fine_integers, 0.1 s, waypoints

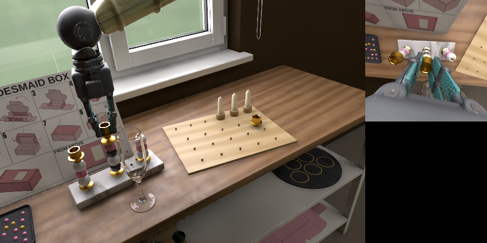R 760 121 943, 0 0 -100, -49 -87 0, 24. Camera 207 423 1286, 59 -62 -51, -75 -65 -8
75978,12053,94285,-30353,7920,13,2420

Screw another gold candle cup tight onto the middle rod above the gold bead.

75891,12240,94358,-26170,17402,88,1054
